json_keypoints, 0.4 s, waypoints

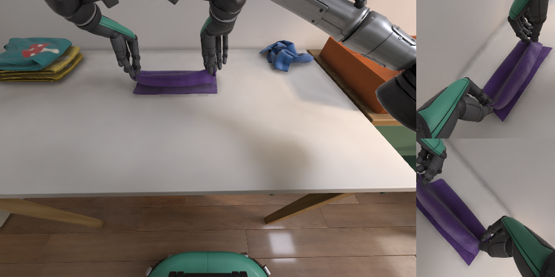R 672 -8 858, -11 -4 -99, 96 26 -12, 0, tips 18 40 126, 22 57 127, 2 47 126, -13 47 121, -28 49 109. L 659 215 856, -10 2 -99, -94 34 10, 0, tips 17 -37 125, 23 -53 126, 7 -51 127, -13 -47 122, -28 -49 110. Base. Head 0 32. Camera 246 0 1086, 59 0 -81, 0 -100 0
{"right": {"points": [684.9, -3.6, 977.4, 662.2, -11.1, 859.4, 681.4, -5.8, 857.0], "thumb": [17.6, 40.3, 125.7], "index": [22.2, 56.8, 126.9], "middle": [2.1, 47.4, 125.8], "ring": [-12.8, 47.0, 121.2], "little": [-27.6, 48.9, 109.2]}, "left": {"points": [671.2, 212.0, 975.7, 649.6, 218.3, 857.4, 668.3, 211.6, 855.3], "thumb": [16.8, -37.2, 125.4], "index": [22.6, -52.7, 126.4], "middle": [6.9, -50.8, 126.8], "ring": [-12.8, -47.1, 121.5], "little": [-27.6, -49.3, 109.6]}, "base": [0.0, 0.0, 0.000], "head": [-0.001, 0.559]}

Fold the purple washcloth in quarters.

{"right": {"points": [698.1, -3.2, 976.2, 675.3, -10.8, 858.2, 694.5, -5.6, 855.9], "thumb": [20.1, 79.7, 105.3], "index": [19.2, 33.8, 116.7], "middle": [5.1, 37.5, 120.1], "ring": [-12.7, 46.9, 121.1]}, "left": {"points": [682.6, 212.2, 975.8, 662.1, 218.6, 857.3, 680.7, 211.7, 855.4], "thumb": [19.9, -76.4, 105.4], "index": [18.4, -29.0, 115.1], "middle": [4.8, -37.2, 119.3], "little": [-27.5, -49.3, 109.6]}, "base": [-0.1, 0.2, 0.000]}
